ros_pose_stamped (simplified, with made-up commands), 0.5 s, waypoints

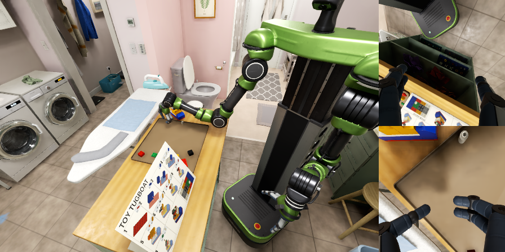R 433 -657 77, 5 -7 -100, -19 98 -8, 39, tips 0 -28 130, 12 27 130, -12 27 131. L 360 211 105, 4 -40 -92, 56 77 -31, 126, tips 0 75 145, 12 -74 147, -12 -74 147. Base. Camera 787 325 880, -37 -66 -65, -84 54 -6
right_pose: {position: {x: 0.4332, y: -0.6567, z: 0.0772}, orientation: {x: -0.095, y: 0.995, z: -0.038, w: 0.020}}
right_gripper: {position: 0.0387}
right_thumb: {thumb_x: 0.0000, thumb_y: -0.0284, thumb_z: 0.1296}
right_index: {index_x: 0.0115, index_y: 0.0274, index_z: 0.1305}
right_middle: {middle_x: -0.0115, middle_y: 0.0275, middle_z: 0.1310}
left_pose: {position: {x: 0.3599, y: 0.2109, z: 0.1049}, orientation: {x: 0.285, y: 0.937, z: -0.187, w: 0.078}}
left_gripper: {position: 0.1261}
left_thumb: {thumb_x: 0.0000, thumb_y: 0.0752, thumb_z: 0.1454}
left_index: {index_x: 0.0115, index_y: -0.0741, index_z: 0.1465}
left_middle: {middle_x: -0.0115, middle_y: -0.0741, middle_z: 0.1465}
base: {forward: 0.0000, left: 0.0000, turn_left: 0.000}

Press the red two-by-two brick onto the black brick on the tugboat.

right_pose: {position: {x: 0.6241, y: -0.5499, z: 0.0650}, orientation: {x: -0.171, y: 0.985, z: -0.018, w: 0.011}}
right_gripper: {position: 0.0386}
right_thumb: {thumb_x: 0.0000, thumb_y: -0.0284, thumb_z: 0.1295}
right_index: {index_x: 0.0115, index_y: 0.0273, index_z: 0.1311}
right_middle: {middle_x: -0.0115, middle_y: 0.0276, middle_z: 0.1309}
left_pose: {position: {x: 0.3599, y: 0.2108, z: 0.1049}, orientation: {x: 0.284, y: 0.937, z: -0.188, w: 0.078}}
